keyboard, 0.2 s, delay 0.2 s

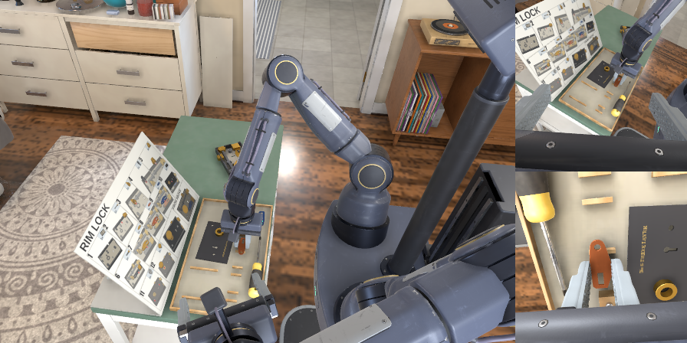R -23 917 648, 0 100 0, -99 0 13, 22. L -44 557 294, -22 50 84, 94 -11 32, 110. Base. Camera 948, 2 69 72, 100 -3 0

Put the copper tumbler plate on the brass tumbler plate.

R> r19 w2 x22
